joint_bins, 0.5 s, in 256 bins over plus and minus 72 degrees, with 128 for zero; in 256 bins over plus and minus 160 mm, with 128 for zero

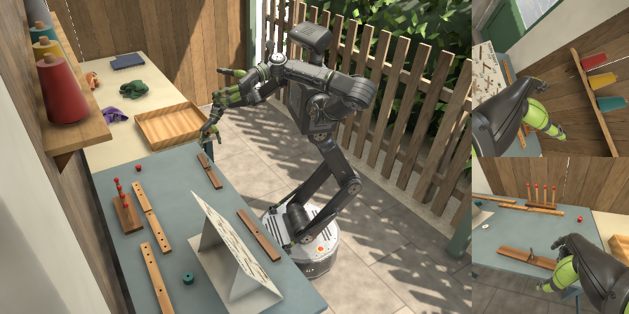R joints 33 33 -37 102 55 -60 36, 508 -75 119, -11 53 -84, 97 23 1, 55, tips 15 -1 124, 16 94 125, 6 44 74, -10 40 66, -21 39 60. L joints 5 129 30 118 -112 63 1, 487 334 648, 97 -26 -2, -24 -91 33, 96, tips 15 12 123, 21 -106 124, 4 -106 125, -13 -107 122, -28 -104 102. Torso joints 457. Base. Camera 581 1409 1151, -11 -79 -60, -99 15 -2

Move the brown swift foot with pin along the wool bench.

134 113 122 103 124 137 118 40 128 143 127 128 112 127 128 128 127 128 128 127 128 128 127 128 128 128 128 128 128 128 255 128 128 128 128 128 128 128 128 128 128 128 128 128 128 128 128 128 128 128
